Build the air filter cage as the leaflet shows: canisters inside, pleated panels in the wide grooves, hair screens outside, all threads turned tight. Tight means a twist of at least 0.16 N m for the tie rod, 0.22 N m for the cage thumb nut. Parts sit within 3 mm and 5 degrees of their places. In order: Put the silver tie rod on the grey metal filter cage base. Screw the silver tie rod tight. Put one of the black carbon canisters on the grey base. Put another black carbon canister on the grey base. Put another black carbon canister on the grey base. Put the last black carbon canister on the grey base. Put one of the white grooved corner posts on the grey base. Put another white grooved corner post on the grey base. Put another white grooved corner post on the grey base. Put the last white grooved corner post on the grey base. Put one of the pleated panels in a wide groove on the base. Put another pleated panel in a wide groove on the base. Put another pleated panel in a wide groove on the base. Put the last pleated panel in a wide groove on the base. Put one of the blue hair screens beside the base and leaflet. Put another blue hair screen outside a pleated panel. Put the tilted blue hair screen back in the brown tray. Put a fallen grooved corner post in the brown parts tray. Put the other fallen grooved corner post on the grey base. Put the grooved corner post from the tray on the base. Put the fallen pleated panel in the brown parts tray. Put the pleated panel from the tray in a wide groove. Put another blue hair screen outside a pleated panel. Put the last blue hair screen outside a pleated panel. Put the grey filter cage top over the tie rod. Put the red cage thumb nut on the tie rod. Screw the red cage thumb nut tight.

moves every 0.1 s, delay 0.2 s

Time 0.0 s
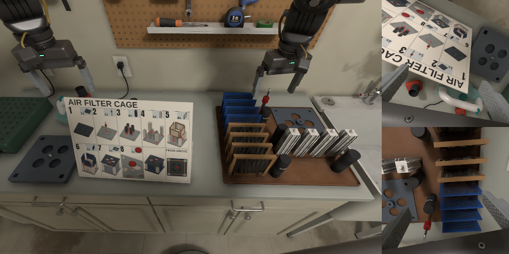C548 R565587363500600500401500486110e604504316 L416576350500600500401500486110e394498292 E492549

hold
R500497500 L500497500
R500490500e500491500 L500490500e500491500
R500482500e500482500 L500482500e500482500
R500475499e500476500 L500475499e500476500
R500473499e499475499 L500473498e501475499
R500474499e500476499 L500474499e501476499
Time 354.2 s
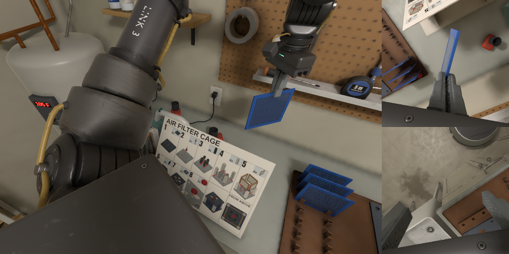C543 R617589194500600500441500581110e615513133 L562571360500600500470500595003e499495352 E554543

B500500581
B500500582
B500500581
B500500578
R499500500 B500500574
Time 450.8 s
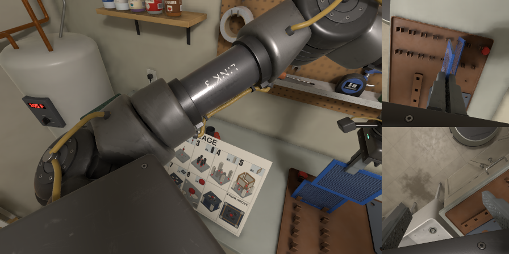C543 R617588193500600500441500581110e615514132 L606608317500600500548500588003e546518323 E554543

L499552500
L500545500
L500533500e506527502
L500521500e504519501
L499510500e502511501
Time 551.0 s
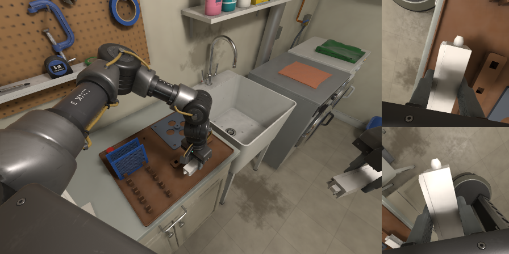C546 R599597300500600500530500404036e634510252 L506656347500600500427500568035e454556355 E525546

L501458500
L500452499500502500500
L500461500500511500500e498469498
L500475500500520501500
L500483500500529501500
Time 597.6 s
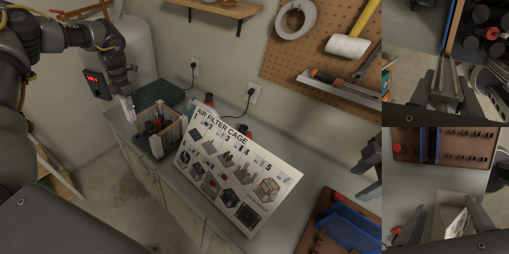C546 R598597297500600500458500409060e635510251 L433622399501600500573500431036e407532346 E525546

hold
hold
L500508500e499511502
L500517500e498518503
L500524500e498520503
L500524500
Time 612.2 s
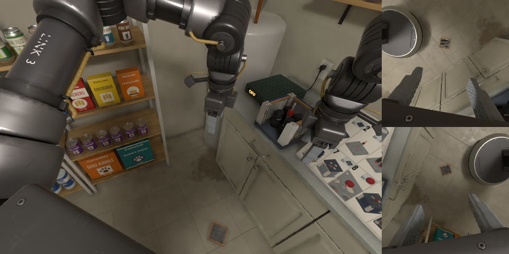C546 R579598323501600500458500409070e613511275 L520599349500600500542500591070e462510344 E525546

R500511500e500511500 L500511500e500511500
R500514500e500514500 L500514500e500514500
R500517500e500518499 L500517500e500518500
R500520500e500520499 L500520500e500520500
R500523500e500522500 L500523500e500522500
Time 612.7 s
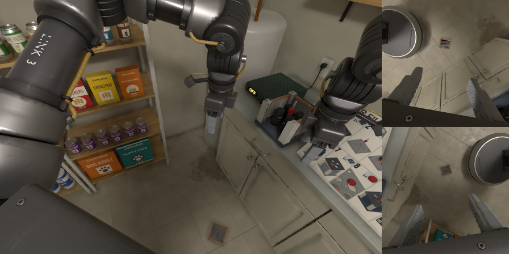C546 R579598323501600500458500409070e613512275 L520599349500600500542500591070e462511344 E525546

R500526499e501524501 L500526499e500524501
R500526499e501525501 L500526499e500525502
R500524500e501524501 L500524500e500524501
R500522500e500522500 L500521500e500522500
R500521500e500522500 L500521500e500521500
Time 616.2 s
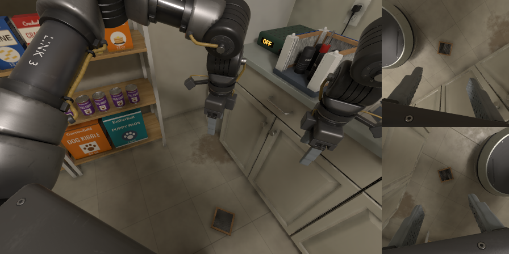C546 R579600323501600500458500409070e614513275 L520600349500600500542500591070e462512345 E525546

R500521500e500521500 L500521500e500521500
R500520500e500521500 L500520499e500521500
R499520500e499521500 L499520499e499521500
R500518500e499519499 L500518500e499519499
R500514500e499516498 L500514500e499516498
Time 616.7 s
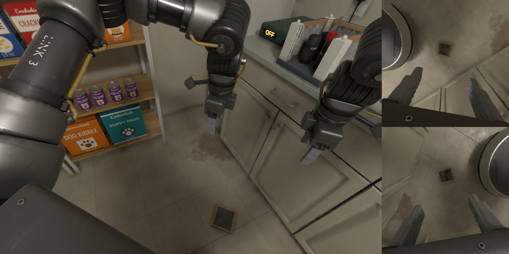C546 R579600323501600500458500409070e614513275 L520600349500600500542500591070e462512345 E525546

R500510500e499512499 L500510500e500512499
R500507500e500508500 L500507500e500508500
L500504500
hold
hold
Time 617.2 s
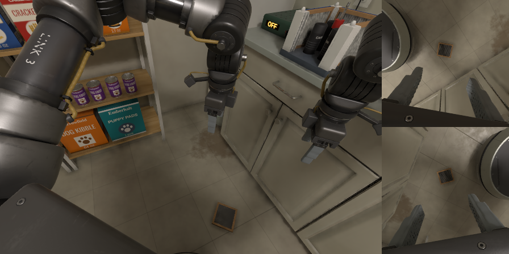C546 R579598323501600500458500409070e613511275 L520598349500600500542500591070e462510344 E525546

hold
R500501500
R500503500e500503500 L500503500e500502500
R500506500e500506500 L500506500e500506500
R500509500e500509500 L500509500e500509500
R500512500e500512500 L500512500e500512500
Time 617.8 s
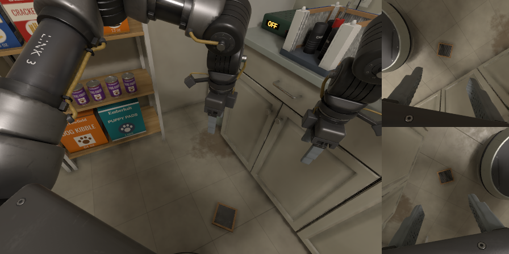C546 R579598323501600500458500409070e613511275 L520599349500600500542500591070e462510344 E525546

R500515500e500516500 L500516500e500516500
R500519499e500519500 L500519500e500520500
R500522500e500521500 L500522500e500522500
R500525500e500523501 L500524500e500523501
R500526500e501525502 L499526500e500524501
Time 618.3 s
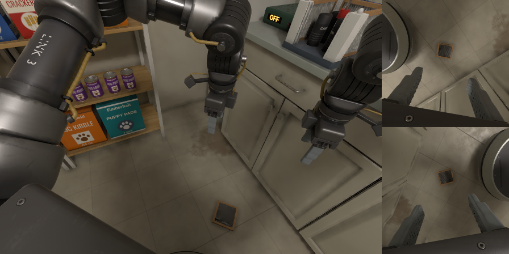C546 R579599323501600500458500409070e613511275 L520599349500600500542500591070e462510344 E525546

R500524500e500523501 L500524500e500523501
R500522500e500522500 L500522500e500522500
R499522499e500523500 L500522499e500523500
R499523499e500523500 L500523499e500523500
R500522500e500522500 L500522500e500522500
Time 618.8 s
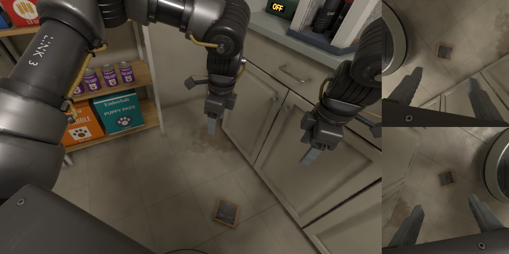C546 R579600323501600500458500409070e614512275 L520600349500600500542500591070e462511345 E525546

R500522500e500522500 L500522500e500522500
R500521500e500522500 L500521500e500522500
R500522500e500522500 L500522500e500522500
R500521500e500522500 L500521500e500521500
R500521500e500521500 L500521500e500521500
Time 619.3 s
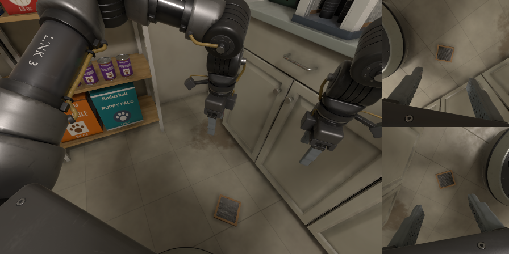C546 R579600323501600500458500409070e614512275 L520600349500600500542500591070e462511345 E525546

R500520500e500520500 L500520500e500520500
R500521500e500520500 L500521500e500521500
R500520500e500521500 L500520500e500521500
R500520500e500521500 L500520499e500521500
R500521500e500521500 L500521499e500521500
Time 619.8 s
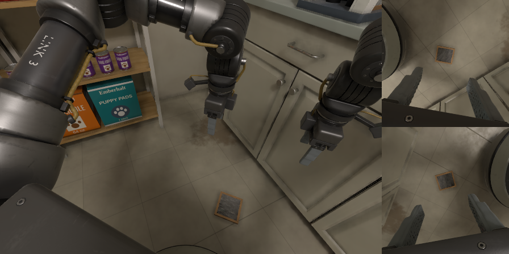C546 R579600323501600500458500409070e613512275 L520600349500600500542500591070e462511345 E525546

R500521500e500521500 L500521500e500521500
R500521500e500521500 L500521500e500521500
R500521500e500521500 L500521500e500521500
R500521499e500521500 L500521500e500521500
R500521500e500521500 L500520500e500521500
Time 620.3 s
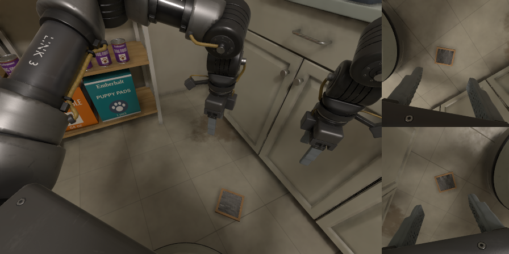C546 R579600323501600500458500409070e613512275 L520600349500600500542500591070e462511345 E525546

R500520500e500521500 L500520500e499520500
R500520500e500521500 L499520500e499520500
R500520500e500520500 L499520500e500520500
R500520500e500520500 L500520500e500520500
R500521500e500521500 L500521500e500521500
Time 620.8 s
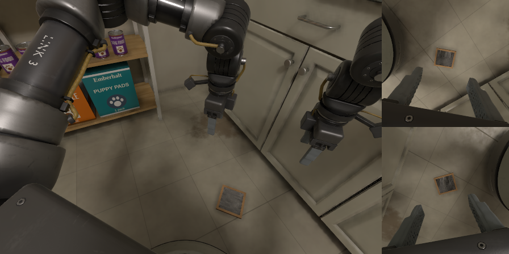C546 R579600323501600500458500409070e614512275 L520600349500600500542500591070e462511345 E525546

R500521500e500521500 L500521500e500521500
R500521500e500521500 L500521500e500521500
R500521500e500521500 L500521500e500521500
R500521499e500521500 L500521500e500522500
R500521500e500521500 L500521500e500521500
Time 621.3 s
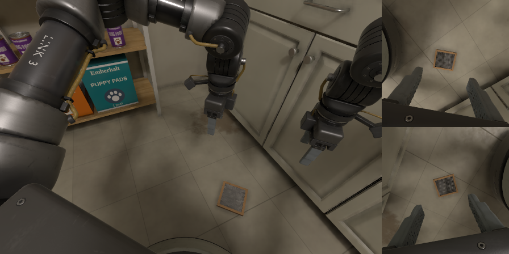C546 R579600323501600500458500409070e614512275 L520600349500600500542500591070e462511345 E525546

R500519500e500520500 L500520500e500520500
R500520500e500520500 L500520500e500520500
R500520500e500520500 L500520500e500520500
R500520500e500520500 L500520500e500520500
R500519500e500520500 L500519500e500520500
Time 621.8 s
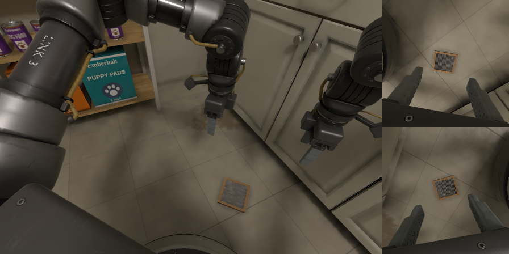C546 R579600323501600500458500409070e614512275 L520600349500600500542500591070e462511345 E525546

R500519500e500520500 L500519499e500520500
R500519500e500520500 L500519499e500520499
R500518500e499519499 L500518500e499519499
R500515500e499517498 L500515500e499517498
R500511500e499512499 L500511500e499512499
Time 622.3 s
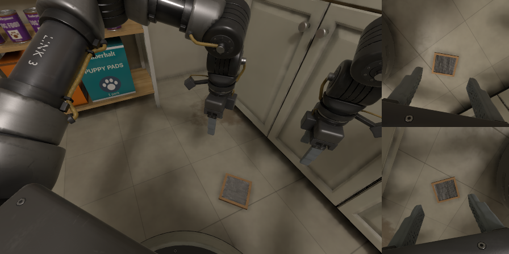C546 R579599323501600500458500409070e613511275 L520600349500600500542500591070e462511344 E525546

R500507500e500508500 L500507500e500508499
R500504500 L500504500
hold
hold
hold
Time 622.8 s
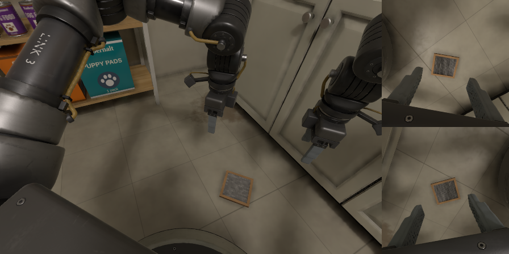C546 R579598323501600500458500409070e613511275 L520599349500600500542500591070e462510344 E525546

R499513501 L502513500
R498526503 L504526500
R497542505500499501500 L506541500499499499500
R497550506501499502500 L508549500499499498500
R497555506501499502500e501536514 L509555500500499498500
R497555506501499502500 L509556500500499498500e514538508
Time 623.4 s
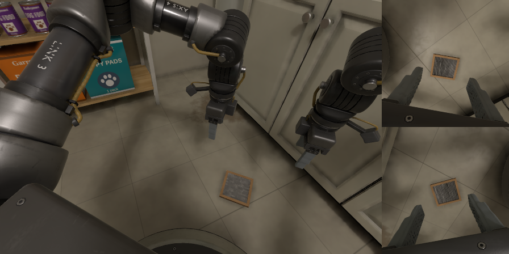C546 R578610324500600500459500409070e614521280 L522610349500600499541500591070e465520348 E525546

R496555507 L509555500e514538506
R497555507501499501500 L508554500499499498500e512539505
R497556507501499502500 L509556499e513541503
R497555506501499502500 L509555500500498498500e513541501
R496555506501499501500 L509555500
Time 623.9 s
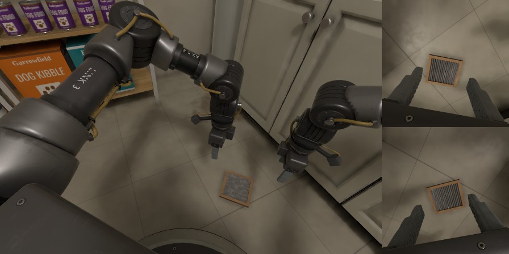C546 R577638328497600501461500408070e612540286 L526639349503600498540501592070e472540351 E525546

R496554507502499501500 L508554500500499498500
R497555507501499502500 L508555500500499498500
R498555506501499501500 L509554500500499498500
R497551506501499501500 L508551500e514540490
R497546505e483534503 L507546500e514534488
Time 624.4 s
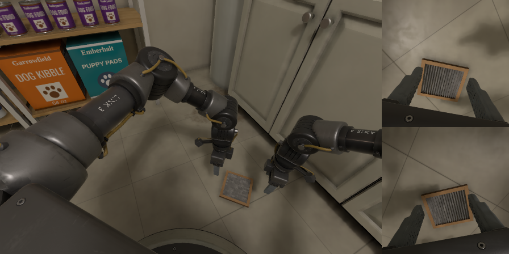C546 R575667331494600502462499407070e607563290 L531667349505600498538500593070e479563349 E525546

R498534504 L505534500e511527490
R498524503 L503524500e507519492
R499518502e495521496 L502518500e503518494
R499517501 L502517500e500519494
R499516500 L501516499
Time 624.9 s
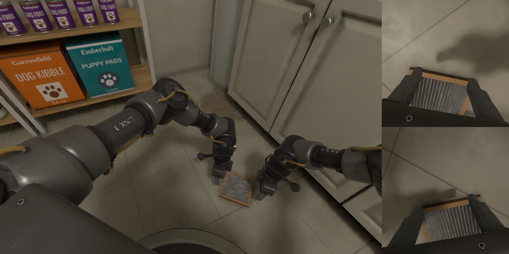C546 R574685333493600502463500407070e600576290 L534686349506600498538500593070e484576344 E525546

R498513501 L501513499
R499508500 L501508500
hold
L500500500
hold
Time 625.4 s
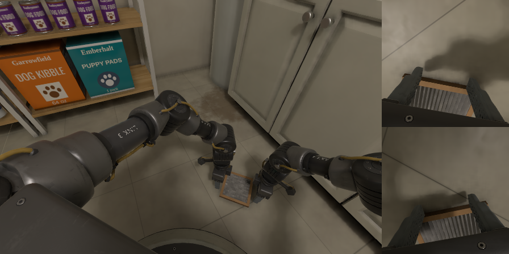C546 R573692333493600502463500407070e598581289 L534692349506600498537500593070e485581342 E525546

R500500500
R500501500 L500501500
R499504501 L501503501499499500500
R498505501 L501505500
R498506501 L501506500
R498505501 L501505499
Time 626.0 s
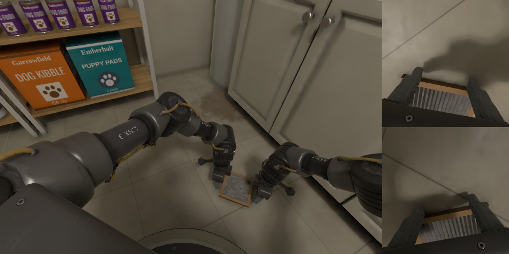C546 R573693333493600502463500407070e597582290 L535693349506600497537500593070e485582341 E525546

R497505501 L502505499
R497505502 L503505499
R497505502 L503504500
L502502500
hold
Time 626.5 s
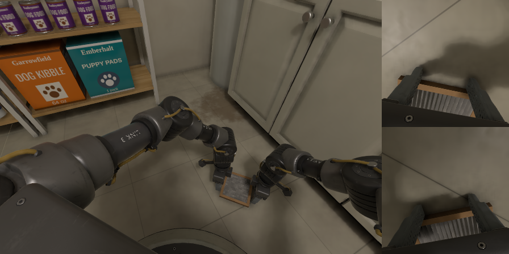C546 R572696334493600502463500407070e594585290 L536696349506600497537501593070e486585339 E525546

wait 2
R498500500 L501500499
R496500501 L503500498
R495500502 L505500498
R495500502 L506500498
R494500502
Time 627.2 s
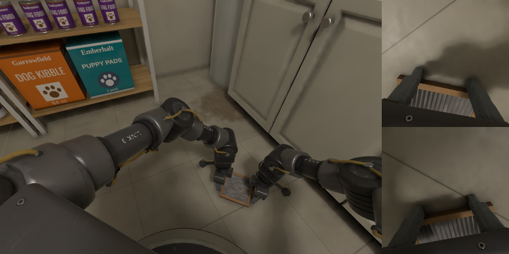C546 R571696334494600502463500407070e593585290 L536696348506600497537500593070e487585339 E525546

R494500502501500501500
L505499497
hold
L505499497499500498500
hold
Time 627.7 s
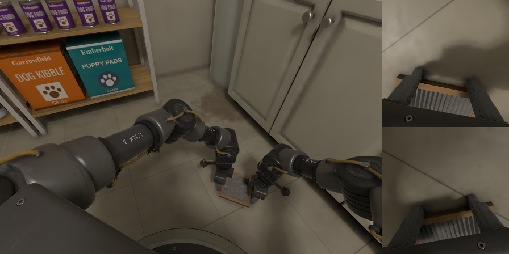C546 R571696335495600502463500407070e593585290 L536696349505600498537500593070e488585338 E525546

hold
R494499502
R494497502 L505498497
R494495502 L505496497
R495493502 L505493497
R495491502 L505490498
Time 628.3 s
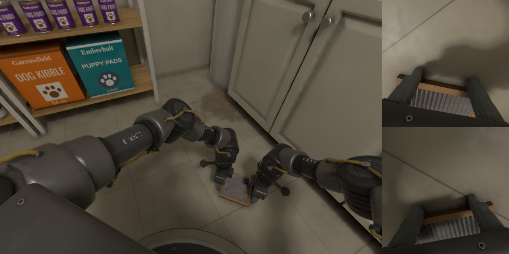C546 R571695335495600502463500407070e593585290 L536696348505600497537500593069e488585338 E525546

R494488502 L505487498
R495485502 L505485498
R495484501 L505484498
R495485502 L505485498
R495488502 L505488498
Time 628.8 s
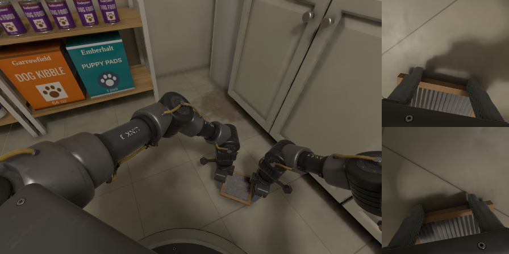C546 R571690334495600502463500407069e596580291 L536690348505600497537500593070e486580341 E525546

R494491502 L505491498
hold
hold
hold
hold
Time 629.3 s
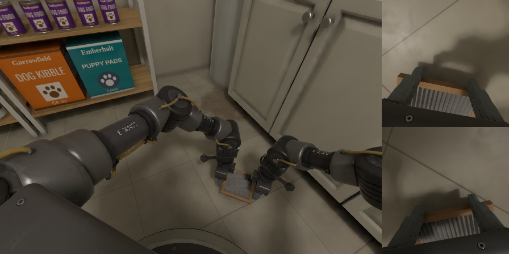C546 R571686335495600502463500407070e598578291 L536686348505600497537501593070e485578342 E525546

R495497501 L505497498
R495495502 L505495498
R494493502 L505492498
R494491502 L505491498
R495490501 L505490497
R495489501 L505489498
R495490502 L505489498
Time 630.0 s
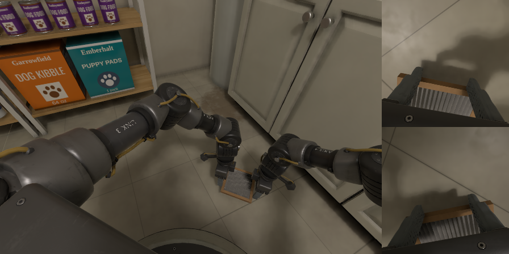C546 R571683334495600502463500407070e599576291 L536683348505600497537501593070e485576343 E525546

R495491502 L505490498
R494493502 L504493498
R494495502 L504495498
hold
hold
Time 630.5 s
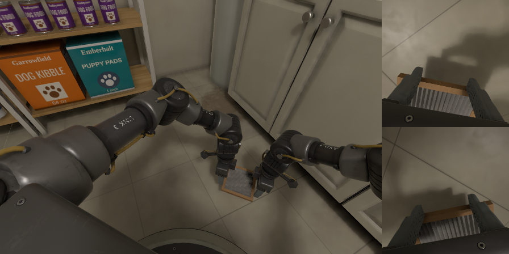C546 R571679335495600502463500407070e600573291 L536679348505600497537500593069e484573345 E525546

hold
R495498502
R495497501 L505498498500501498500
R494496500501502502500 L505496498500502498500
R493494499501503502500 L505493498499503498500
R491489497501505501500 L505489498499505499500
R491484495501506501500 L505484498499506499500
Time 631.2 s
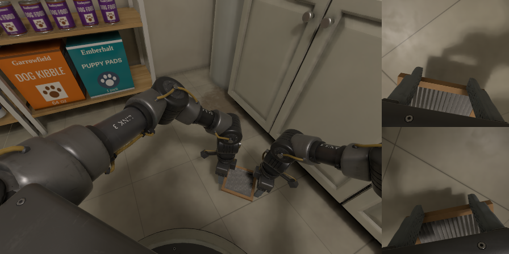C546 R571679334495600503461500408070e602572291 L536678348505600498539500592070e483572345 E525546

R490479494500507502500 L505480497499507498500
R489474493500508502500 L505475497499508498500
R489470493501508502500 L505470497499508498500
R489466494501508502500 L505466497499508498500
R489465493501508502500 L504465496499508498500
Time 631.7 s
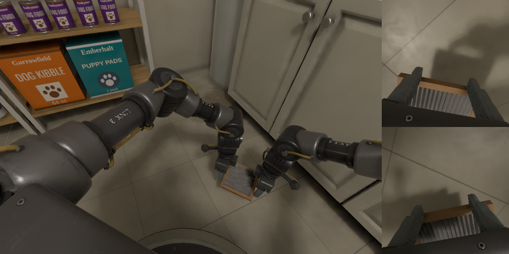C546 R569669330496600503450501413070e606566289 L536669349504600497549501587070e482563347 E525546

R489462493501508502500 L504462496499508498500
R489461493501508502500 L505461495499508498500
R489459494500508502500 L504460496499508498500
R489458494500508502500 L504459495499508498500
R489458494501508502500 L504458495499508498500
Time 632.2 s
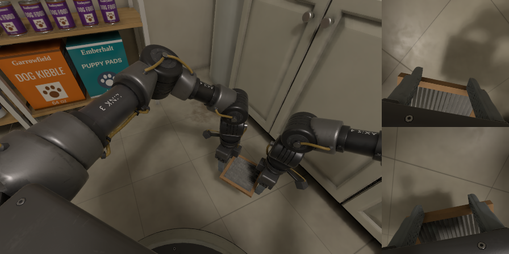C546 R566651325497600504439501421070e611555288 L536651348504600496561500579070e479550349 E525546

R490457493501508502500 L505456495498508499500
R490456495501507502500 L505456495498508499500
R490455495501506502500 L503455494498506499500
R490454496501505502500 L502454493499505498500
R492453496501503502500 L501454492
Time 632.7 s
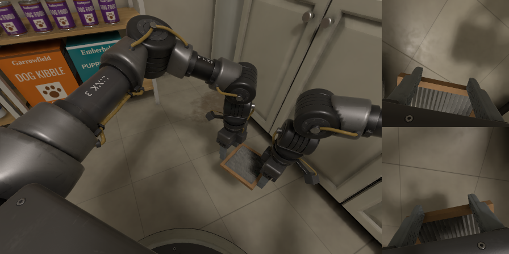C546 R562630321497600504429501430070e613542286 L536630348503600496571501570069e477535348 E525546

R493453497501502502500 L501455493498502498500
R494455498 L501456493498501499500
R494459498 L501459493
R495465498 L501465493
R495472500 L501472494
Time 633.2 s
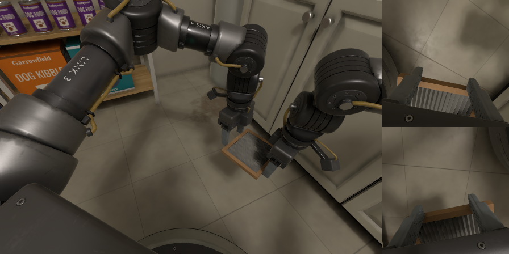C546 R560608318497600505426501433070e613528283 L535608346504600496574500567070e473521346 E525546

R496478501 L502479495
R496485501 L502486496
R497491501 L502491496
R497496502
hold
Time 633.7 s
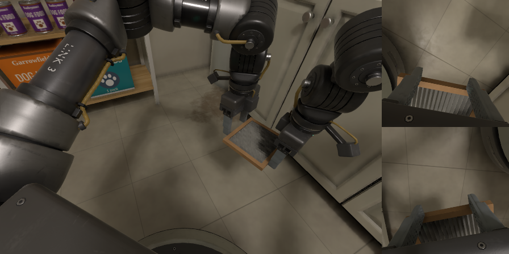C546 R559597317497600504426500433069e612522281 L534597344504600495574501567070e472515344 E525546

hold
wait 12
R497498502 L503499497
R497496502e500497500 L503497497e500498501
R497493503e500494500 L503494497e500494501
R497490503e500491500 L503490497e499491501
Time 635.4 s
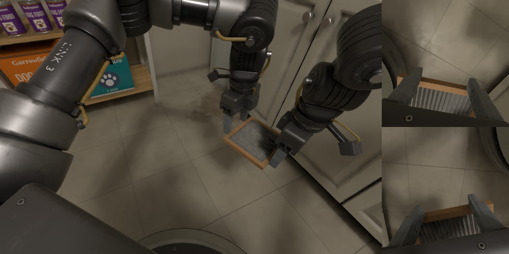C546 R559596316496600504426500433069e612522281 L534596344503600495574501567070e471515344 E525546

R497488503e500488500 L503488497e499489500
R497484503e500485500 L503484497e499485501
R497480503e500481500 L503480497e499482501
R497476503e500479500 L503477497e499479501
R497474502e500477499 L503475497e499477500
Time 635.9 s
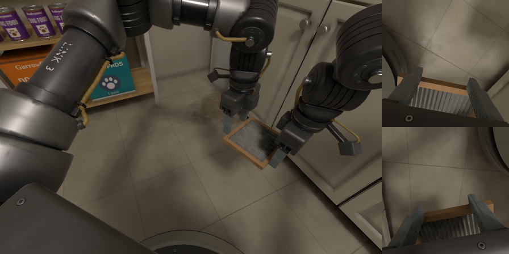C546 R559596317497600504426500433069e612522281 L534596344503600495574501567070e471515344 E525546

R497471502e500475499 L503472497e499475499
R497473503e500476499 L503473497e499476500
R497475503e500477500 L503475497e499477500
R497478503e500479500 L503478497e499479501
R497478502e501479500 L503478497e499480501
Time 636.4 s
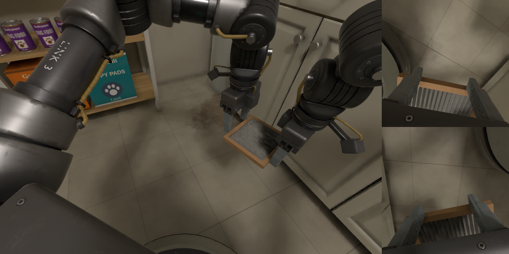C546 R559595317497600504426500433069e612521281 L534595344504600495574501567070e471514343 E525546

R497477502e501478500 L503478497e500480501
R497476502e500478500 L503477497e499479501
R497476503e500478500 L503477497e499478500
R497478503e500479500 L503478497e499479500
R497479502e500480500 L503479497e499480501
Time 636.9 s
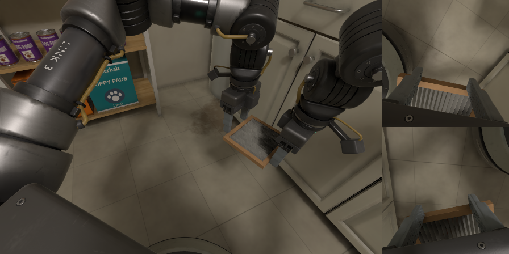C546 R559595317497600504426500433069e612520281 L534594344504600495574501567070e471514343 E525546

R497478502e501480500 L503478497e499480501
R497477503e500479500 L503478497e499479501
R497477503e500479500 L503478497e499479501
R497478502e500479500 L503479497e499480501
R497479502e501480500 L503479497e499480501
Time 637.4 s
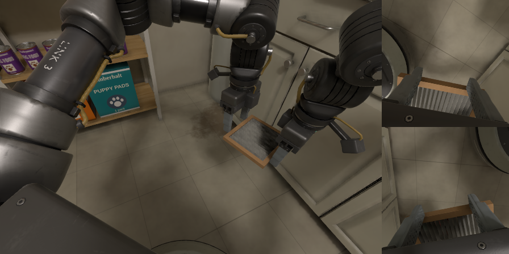C546 R559595317497600504426500433069e612521281 L534595344504600495574501567070e471514343 E525546

R497476502e500478500 L503476497e499479501
R497476502e500478500 L503476497e499478501
R497475502e500477500 L503476497e499477500
R497477503e500478500 L503477497e499478500
R497478503e500479500 L503478497e499480501
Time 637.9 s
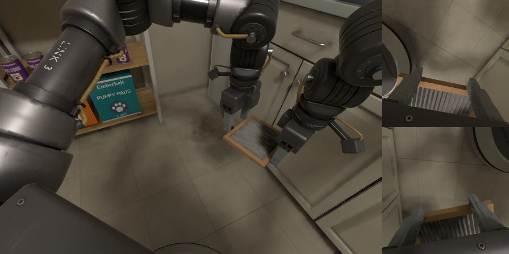C546 R559595317497600504426500433069e612521281 L534594344504600495574501567070e471514343 E525546

R497479502e500480500 L503479497e499481501
R497479502e501480500 L503480497e499481501
R497479502e501480500 L503479497e499480501
R497477502e500479500 L502478497e499479501
R497478502e500480500 L502478497e499480501
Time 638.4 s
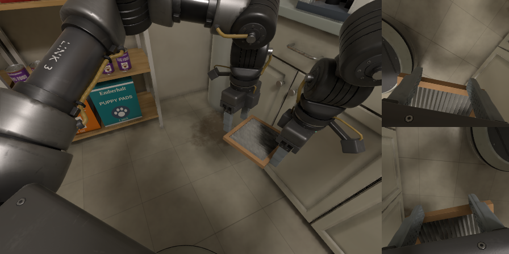C546 R559595317496600504426500433069e612520281 L534595344504600495574501567070e471514343 E525546

R497477503e500479500 L503478497e499480501
R497477503e500479500 L503478497e500479501
R497477502e500478500 L503478497e500478501
R497477502e500478500 L503477497e499478500
R497477502e500479500 L503477497e499479500
